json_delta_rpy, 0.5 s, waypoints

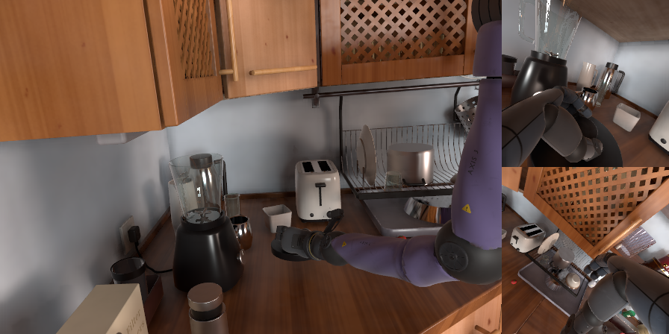R 414 13 571, 0 0 -100, 100 0 0, 83, tips 17 -11 104, 26 92 107, 7 92 107. L 445 518 87, 87 -7 -49, -17 -97 -15, 36, tips 18 -11 105, 26 -63 106, 7 -63 106. Camera -419 544 512, 96 9 -26, 7 -99 -8

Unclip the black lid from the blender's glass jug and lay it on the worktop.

{"right": {"position": {"x": 0.2, "y": -0.4, "z": 0.0}}, "left": {"position": {"x": -0.3, "y": -5.8, "z": -53.5}, "rotation": {"roll": -0.8, "pitch": -0.1, "yaw": -1.8}, "grip": 0.24, "thumb": {"thumb_x": -0.3, "thumb_y": -6.3, "thumb_z": -0.1}, "index": {"index_x": 0.0, "index_y": 4.5, "index_z": -1.0}, "middle": {"middle_x": 0.0, "middle_y": 1.3, "middle_z": -0.2}}}
